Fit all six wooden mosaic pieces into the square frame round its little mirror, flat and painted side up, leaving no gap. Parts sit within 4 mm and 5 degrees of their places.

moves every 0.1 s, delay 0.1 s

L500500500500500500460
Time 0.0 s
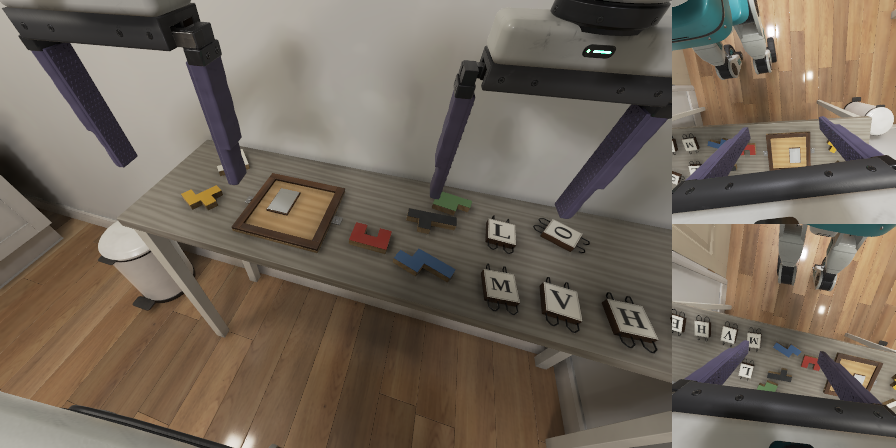C548 R545558307500600500403500523128e602503259 L455551312500600500403500523128e391487272

R501503500 L500500500500500500460
R503507499 L500500500500500500460
R508515498
R516522496 L500500500500500500460
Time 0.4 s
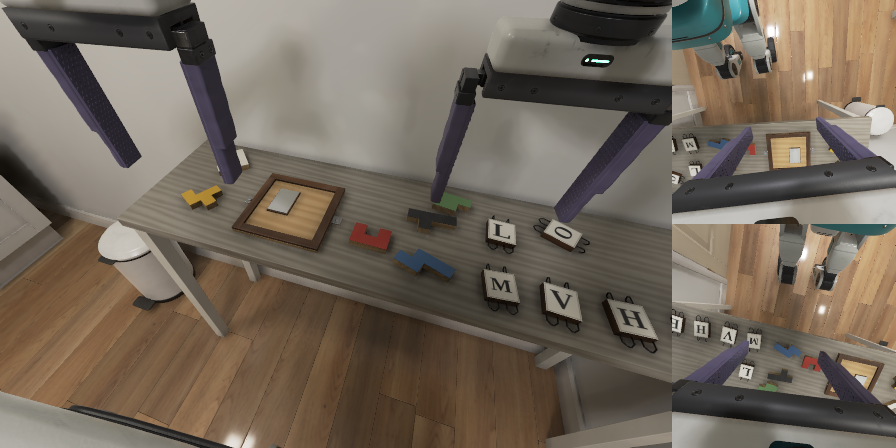C548 R548563306500600500403500523128e604505259 L455551312500600500403500523088e392487272

R526529494 L500500500500500500477
R536535492
R544540490
R550542488e531523469
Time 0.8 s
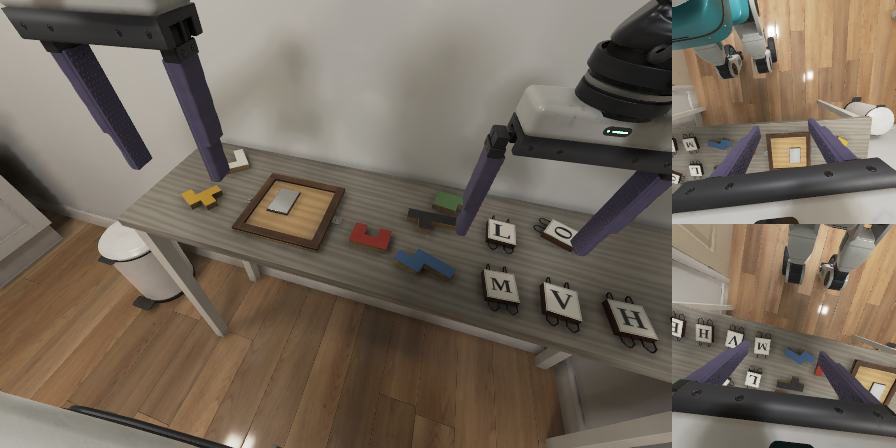C548 R564579302500600500403500523128e616514251 L455551312500600500403500523073e391487272

R552544488e529522465
R552544488
R547542489
R541540490
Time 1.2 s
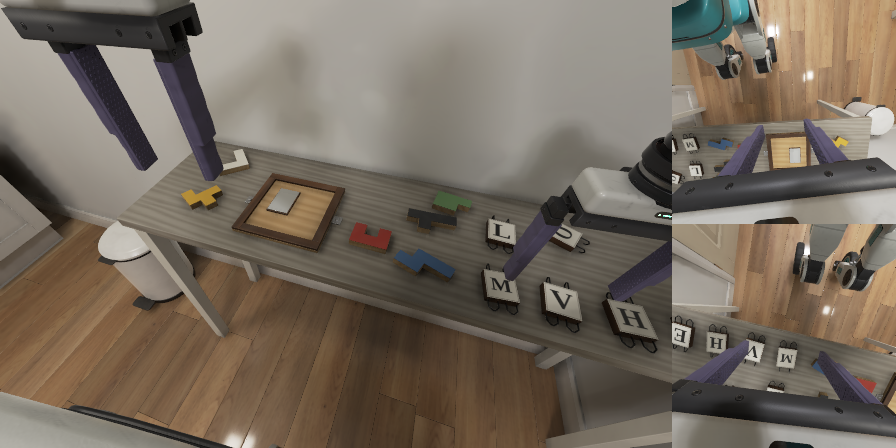C548 R583596298499600500403499523128e627524236 L455551312500600500403500523073e391487272

R531536493
R521531495
R512523497
R505515499
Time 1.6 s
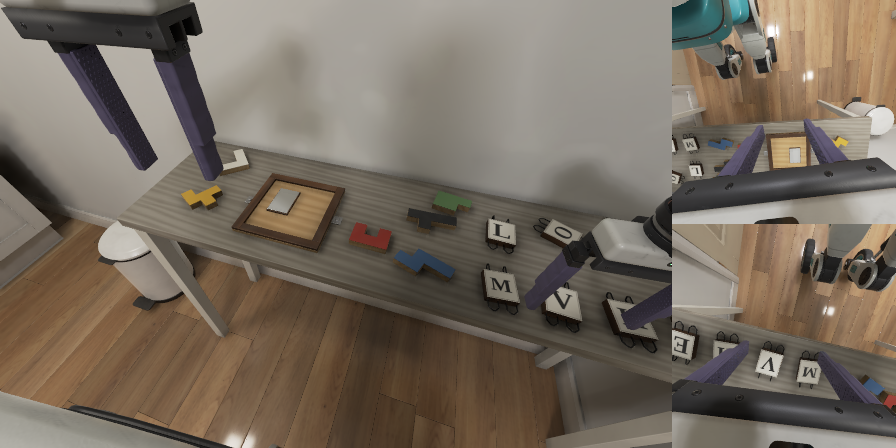C548 R594610295500600500403500523128e630531230 L455551312500600500403500523073e391487272

R501508500
hold
hold
hold
B505500497
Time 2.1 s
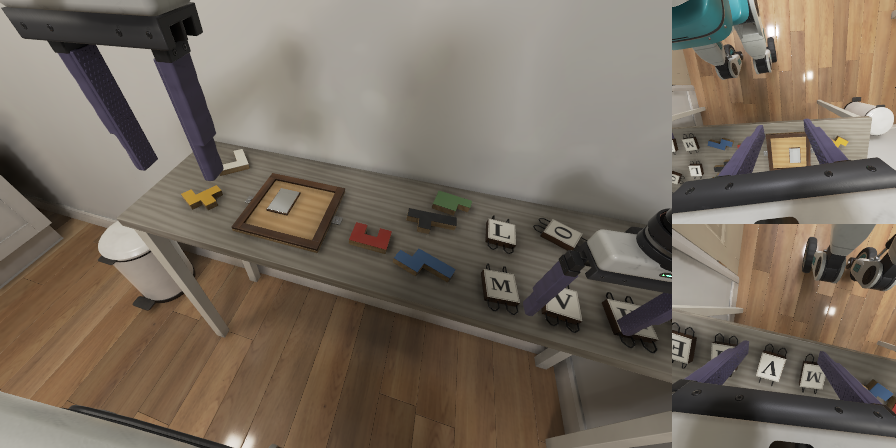C548 R594611295500600500403500523128e630531230 L455551312500600500403500523073e391487272

B516500490
B532499481
B545499473
R501502501 B554499467
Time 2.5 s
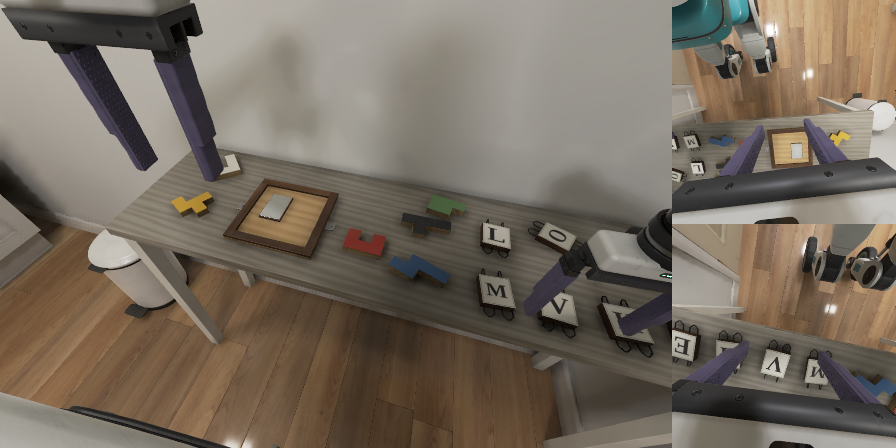C548 R594611295500600500403500523128e630531230 L455550312500600500403500523073e391487272

R501501500 L501501501 B556498466
B553498468
B545499472
B532500480
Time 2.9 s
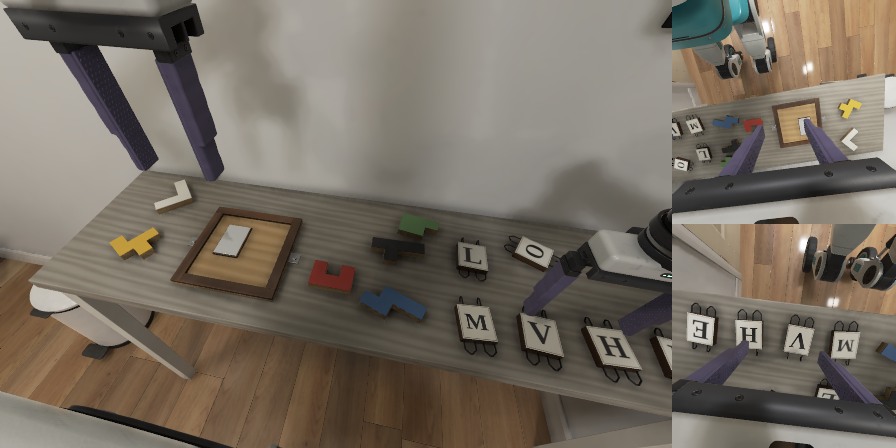C549 R594612295500600500403500523128e630531230 L455551312500600500403500523073e393487275

B516500490
R499498499
L499498497
L499499499
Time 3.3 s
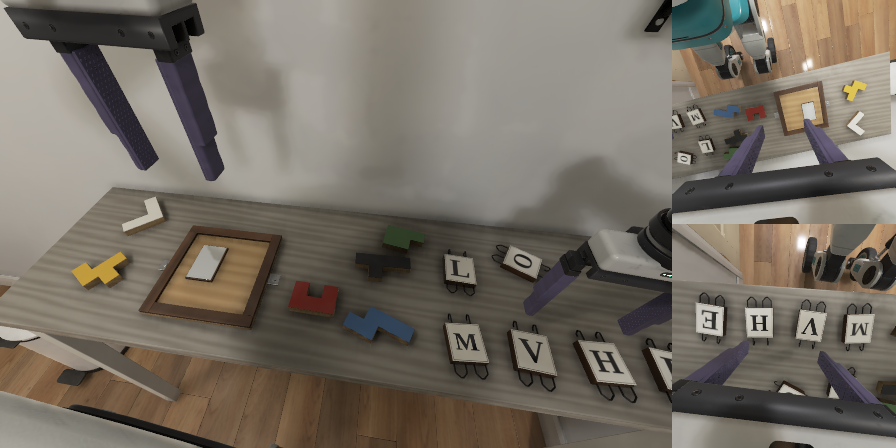C548 R594611295500600500403500523128e630531230 L455551312500600500403500523073e392487272

hold
hold
hold
hold
hold
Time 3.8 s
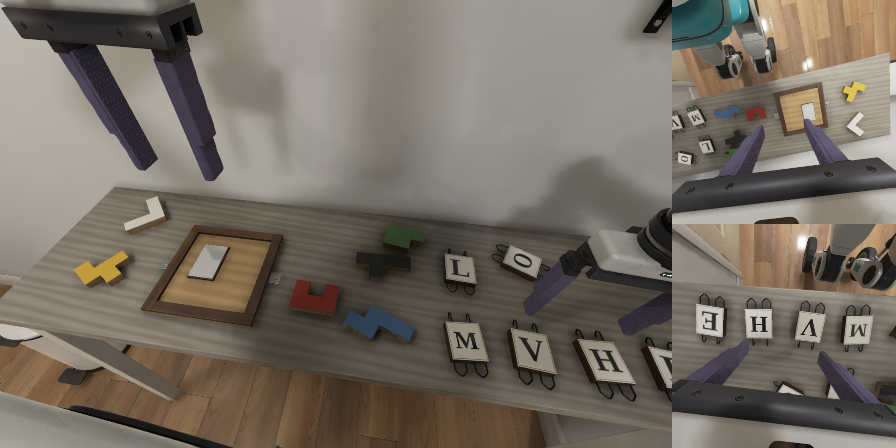C548 R594611295500600500403500523128e630531230 L455551312500600500403500523073e391487272

L498500501
L494499503501499500500
L490499506502498500500e496499494
L487499507502498500500e496498491
L484498509502497500500e494500490
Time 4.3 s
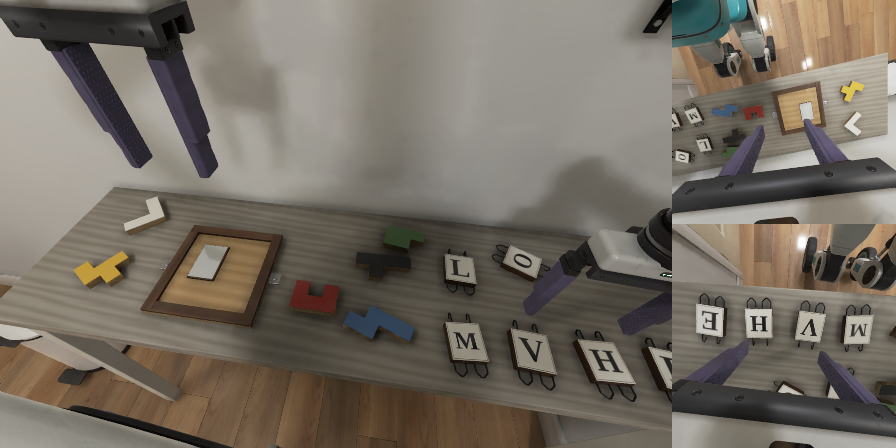C548 R594611295500600500403500523128e630531230 L452550314500600502402500521073e390487270

L479498510503497501500e492501489
L475499511504496501500e490501487
L472499512504496500500e489502485
L468499512504496500500e489503483
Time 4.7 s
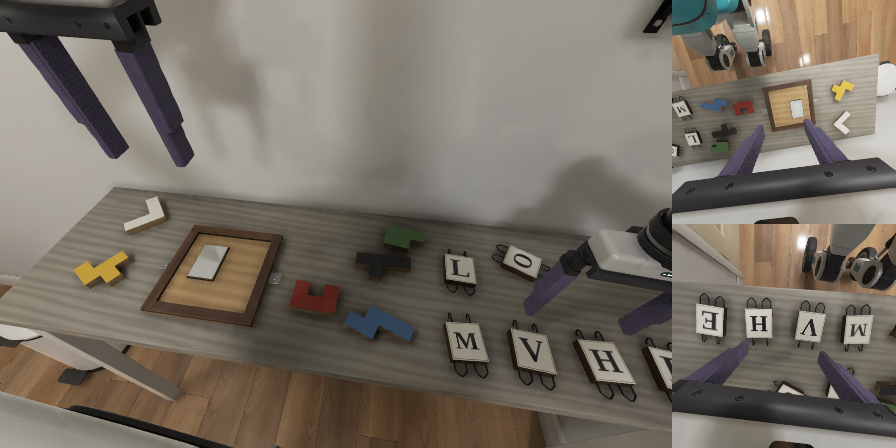C548 R594611295500600500403500523128e630531230 L442550318500600506401499516073e385488264

L465500511504496501500e488504482
L462501510503495500500e487506482
L460503509503495500500e487508481
L458506507503496500500e486510480
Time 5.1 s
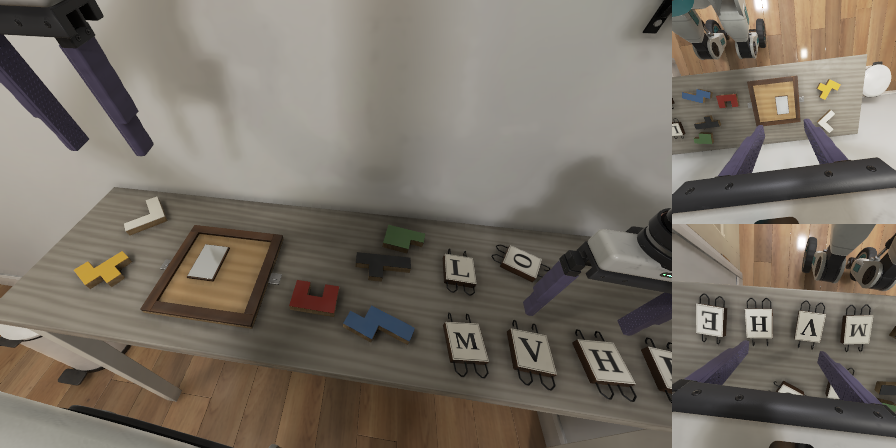C548 R594611295500600500403500523128e630531230 L427550323500599511400499509073e379492256

L457508505503496500500e486511481
L457511503502496500500e486513481
L458515501502497500500e486516482
L460518500501498499500e487518484
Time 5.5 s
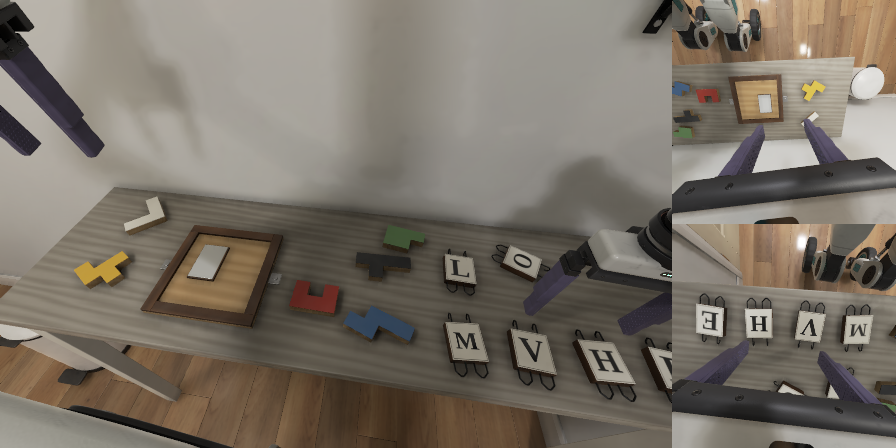C548 R594611295500600500403500523128e630531230 L408554325501599515400500504073e372498248

L462522498e487520486
L465526497500500499500e488521487
L469529497500501499500e489522489
L473531497499502499500e490523492
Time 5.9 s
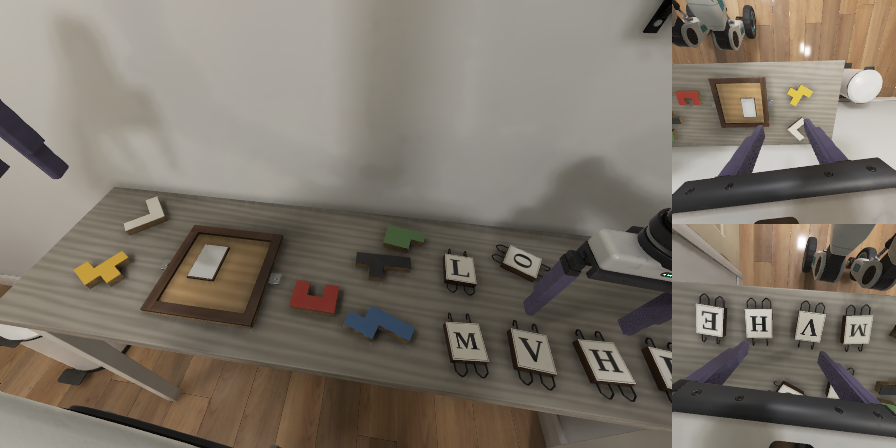C548 R594611295500600500403500523128e630531230 L391566324504599516400504504073e367508242

L477534496498504499500e491524496
L482536496498505499500e492525498
L487536497498506499500e493525500
L492536498498507500500e494525502
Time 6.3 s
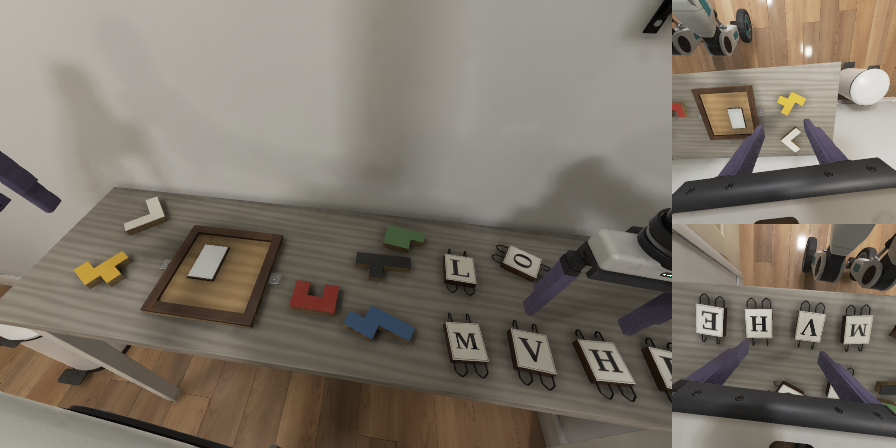C548 R594611295500600500403500523128e630531230 L383579323508599514401506510073e363519241

L495536499498508500500e496522505
L498535500497509500500e497521507
L501533501498510501500e498520509
L503530501498511502500e499517510
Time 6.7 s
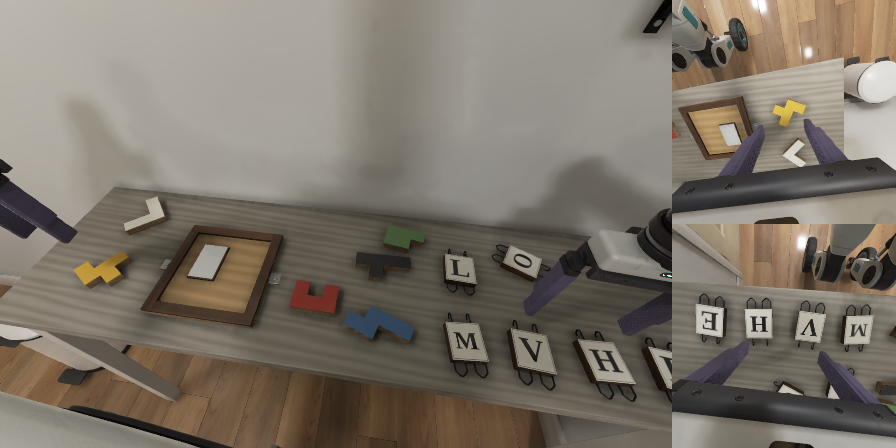C548 R594611295500600500403500523128e630531230 L382595323510599509403508522073e362528243

L504528501498511502500e499516509
L504526502498511502500e500513510
L504523503499511502500e500511512
L504521503499510502500e500510512
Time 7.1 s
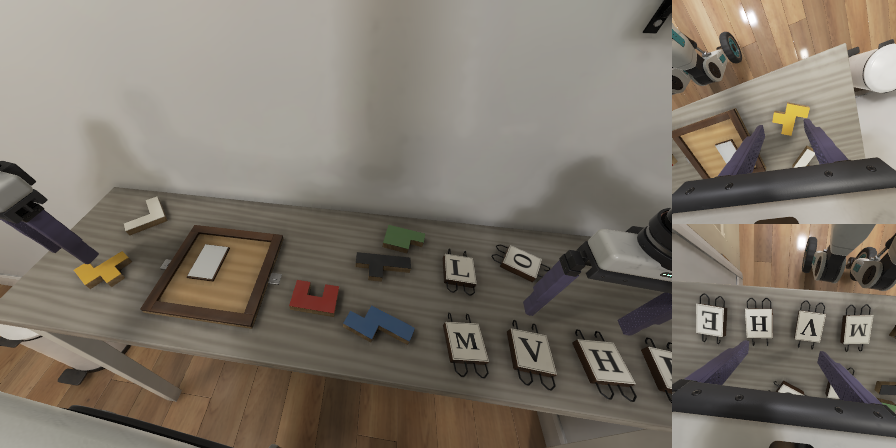C548 R594611295500600500403500523128e630531230 L383608324508600504409506540073e362534248

L504517503499510502500e501507510
L503515503499509503500e501505510
L503513503499508503500e502504510
L502511503499508503500e502504510
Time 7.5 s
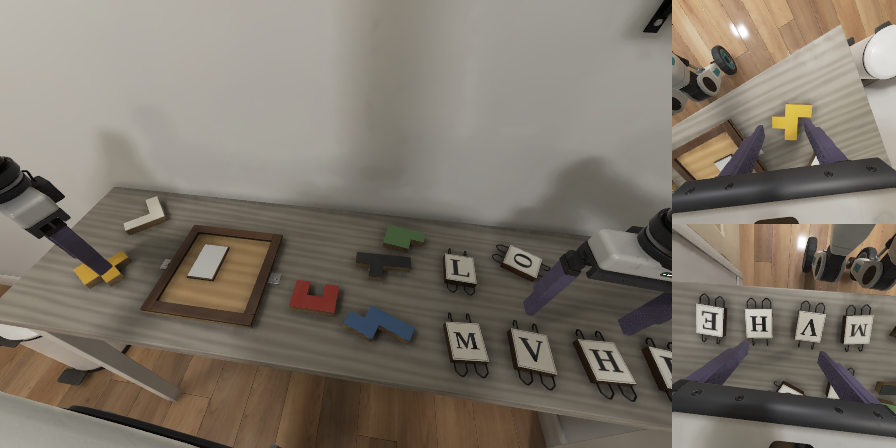C548 R594611295500600500403500523128e630531230 L385614325505600502414503551073e363536252

L501510502499507503500e502503508
L501508502500506502500e501502507
L501505502500505502500
L500504501500504501500
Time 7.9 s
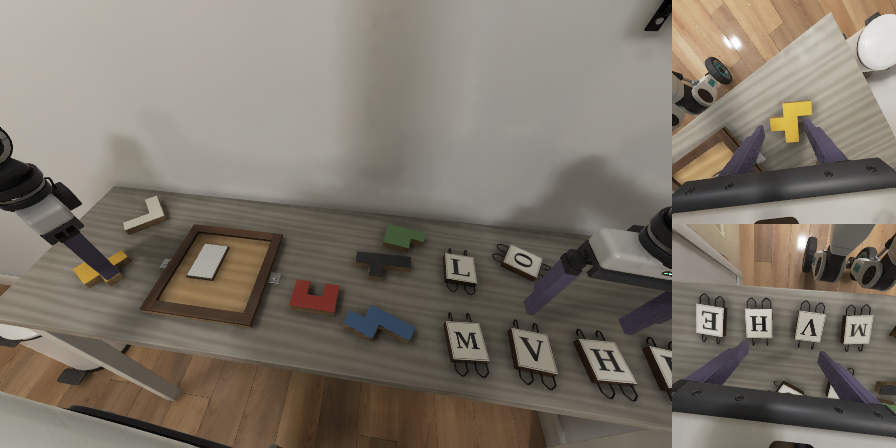C548 R594611295500600500403500523128e630531230 L385618326501600500420501560073e363537255

L500503501500503501500
hold
hold
hold
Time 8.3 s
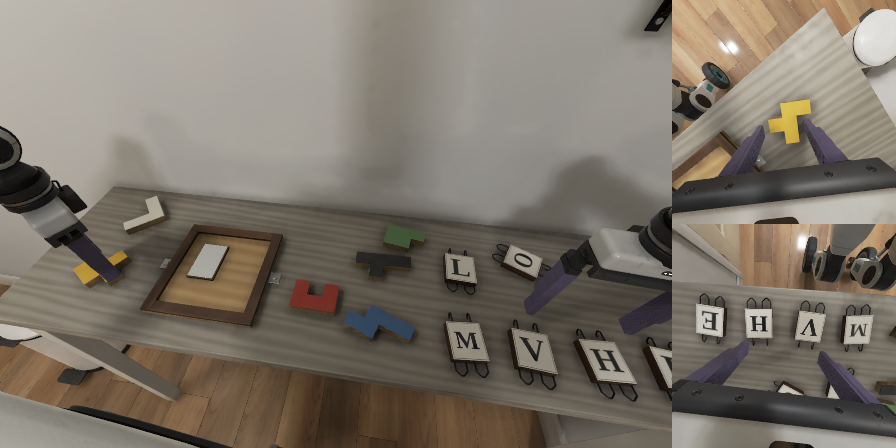C548 R594611295500600500403500523128e630531230 L385619326500600500422500563073e364537256

L500502500
L500505500
L500509500
L500511500
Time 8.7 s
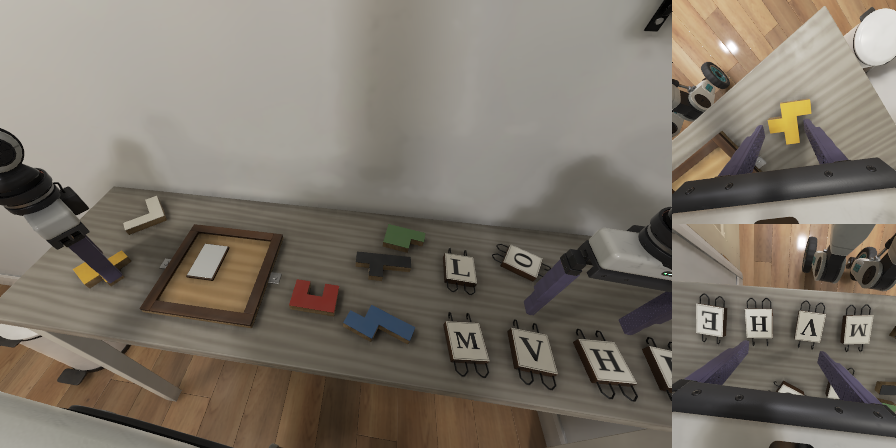C548 R594611295500600500403500523128e630531230 L385621327500600500422500563073e364538256

L500510500
L500507500
hold
L500500500500501500500
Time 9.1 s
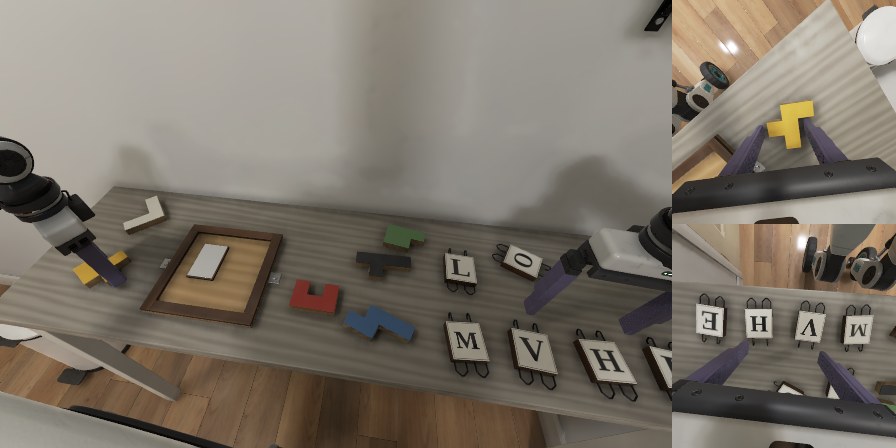C548 R594611295500600500403500523128e630531230 L385624326500600500422500563073e364538257

hold
L500500501500500500500
hold
L500500500500500500469
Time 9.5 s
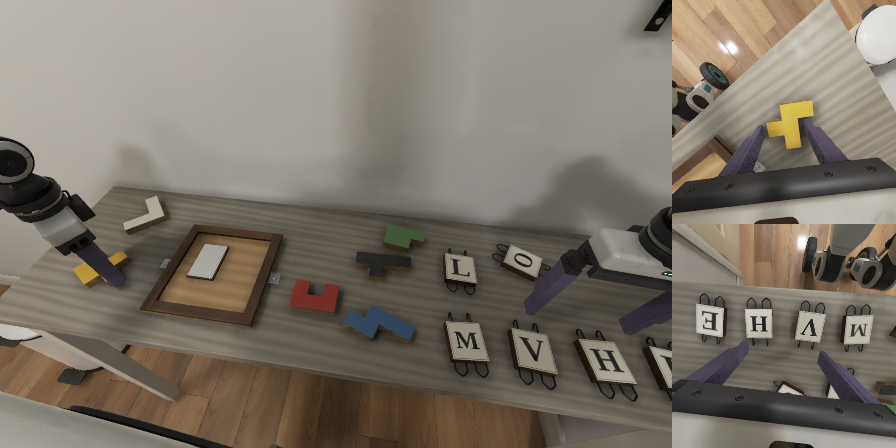C548 R594611295500600500403500523128e630531230 L385624327500600500422500563073e364538257

hold
hold
hold
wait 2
L500499500
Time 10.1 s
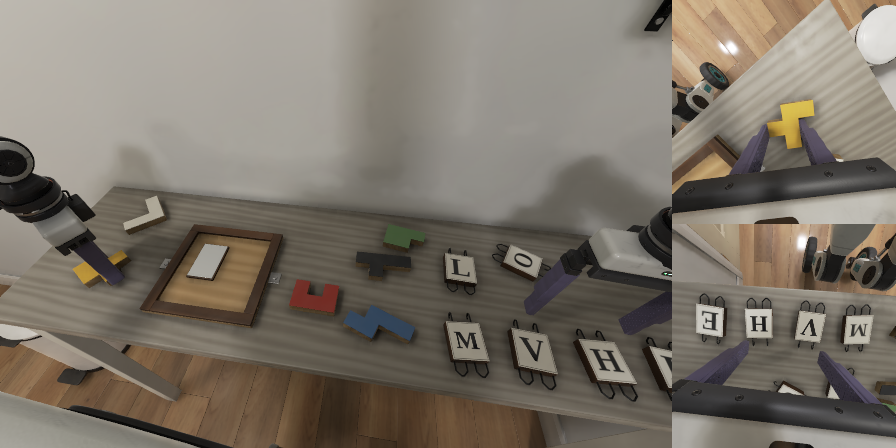C548 R594611295500600500403500523128e630531230 L385624327500600500422500563054e364538257

L500495500
L500489500
L501482500
L503478500500499500500
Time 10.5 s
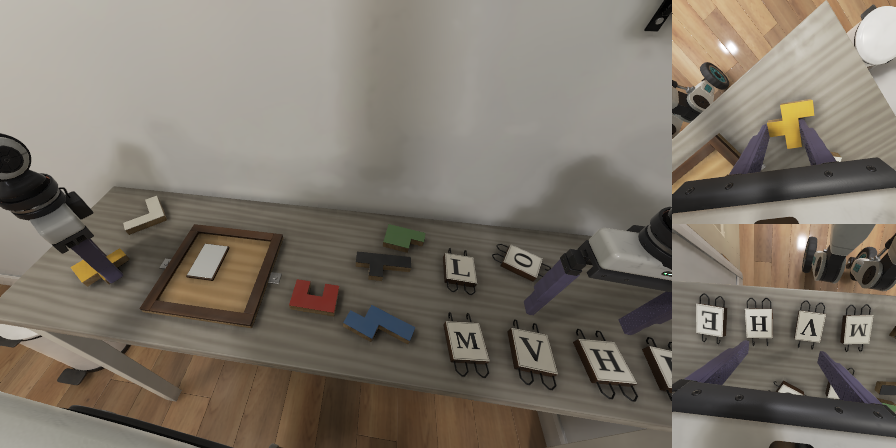C548 R594611295500600500403500523128e630531230 L385621327500600500422500563054e364537256

L511481499500497500500
L522487498499495500500
L537493499499491500500
L550498498500487500500
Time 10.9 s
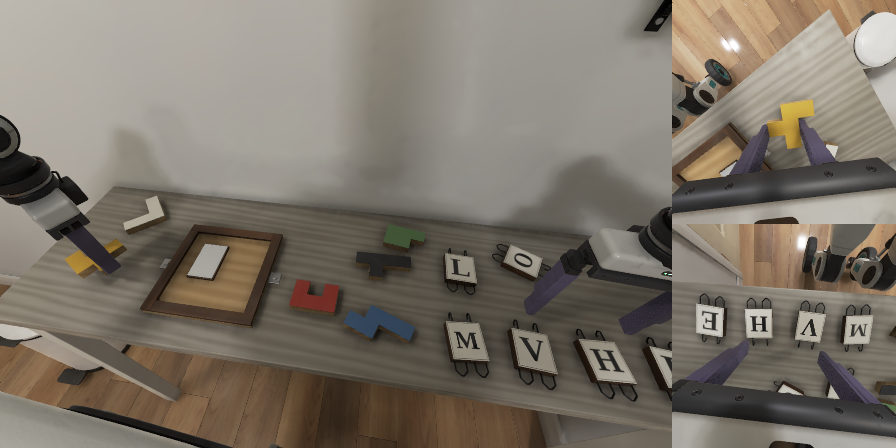C548 R594611295500600500403500523128e630531230 L392613326500600500419500558054e364538258

L560500497500485500500
L565500497500484499500
L567500497500483499500
L565500497500484500500e522508540
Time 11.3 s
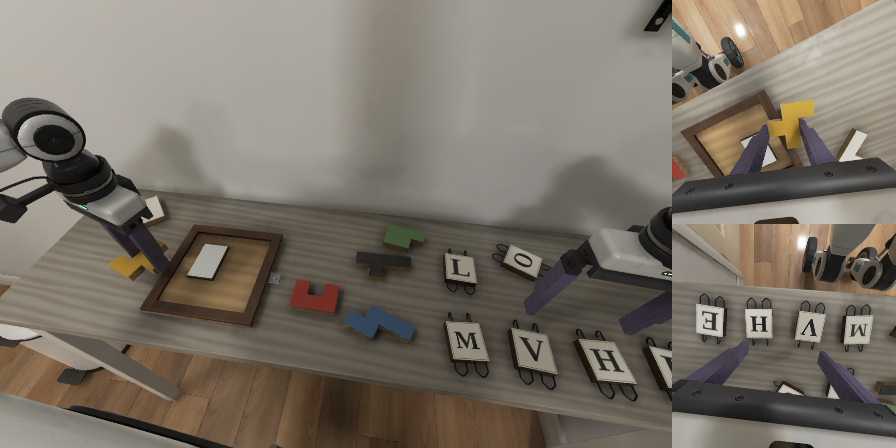C548 R594611295500600500403500523128e630531230 L422613325500600500406499535054e370541271

L559501497499485499500e524506538
L550503498500487499500e524505533
L535508498500491499500
L521511499500495499500
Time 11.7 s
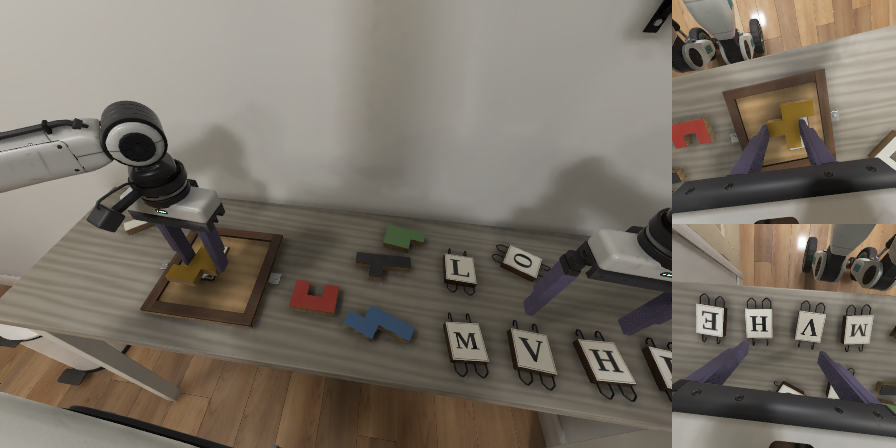C548 R594611295500600500403500523128e630531230 L443614324499600500402499518054e380544285

L510511500
L503509500500499500500
L500505500
hold
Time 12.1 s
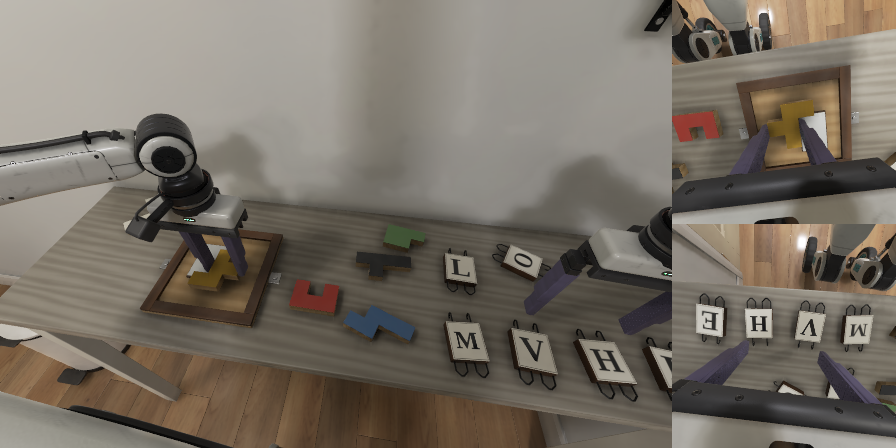C548 R594611295500600500403500523128e630531230 L447619323500600500401500515054e381546287

hold
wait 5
L500501499
L500503499
L501504499500501500500
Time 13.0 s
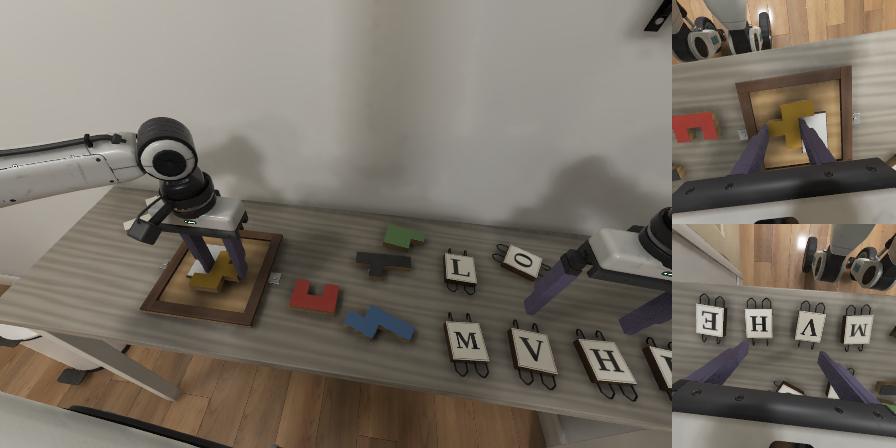C548 R594611295500600500403500523128e630531230 L446619323500600500401500515054e381546287

L501505500
L500505500
L498504501
L498503502
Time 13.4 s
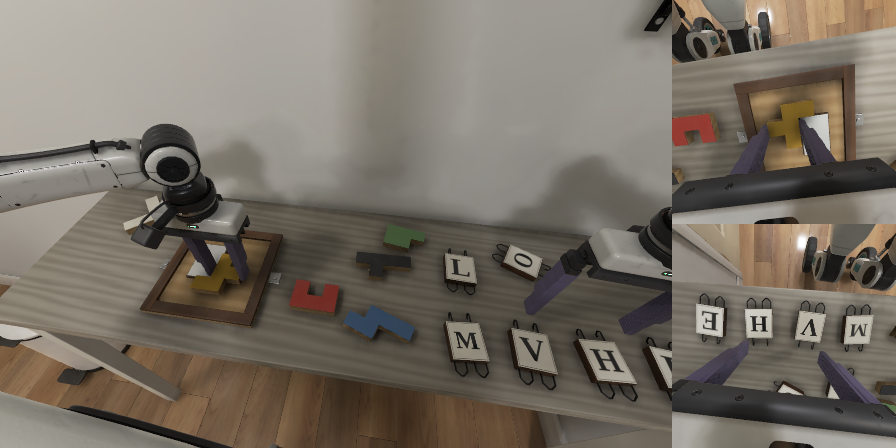C548 R594611295500600500403500523128e630531230 L446621323500600500401500516054e381546287

L499502501
L500502500
hold
hold
